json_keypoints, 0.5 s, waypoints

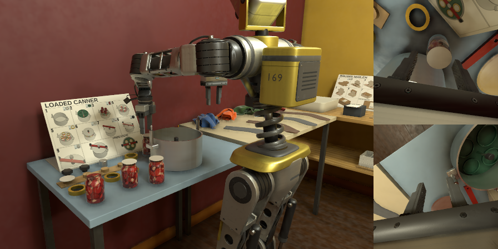R 345 -128 257, 0 -1 -100, 27 96 0, 41. L 571 78 126, 0 -1 -100, 50 -87 1, 67. Base. Camera -482 821 469, 70 -67 -24, -69 -73 0
{"right": {"points": [344.7, -127.3, 377.5, 336.9, -157.1, 257.6, 353.2, -98.8, 257.4]}, "left": {"points": [570.4, 78.3, 246.1, 592.2, 40.2, 126.4, 548.9, 115.2, 125.9]}, "base": [0.0, 0.0, 0.000]}

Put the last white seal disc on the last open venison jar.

{"right": {"points": [344.6, -127.1, 377.6, 336.8, -156.9, 257.7, 353.2, -98.6, 257.5]}, "left": {"points": [536.5, 262.3, 225.8, 574.9, 245.4, 105.4, 514.2, 306.9, 108.4]}}
